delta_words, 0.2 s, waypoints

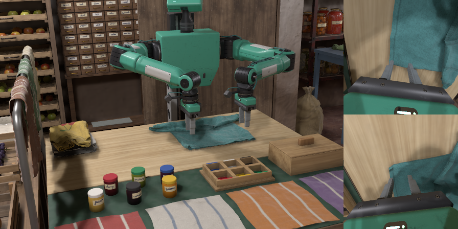R 56 605 1586, -1 100 1, -30 -2 95, 40. L 295 607 1656, 0 100 2, -30 -1 95, 40. Base. Camera 1462, -1 32 95, 100 4 0

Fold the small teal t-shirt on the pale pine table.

R right 12 down 13 near 16 tipnear 1 L left 1 down 12 near 18 tipaway 0 B500500500
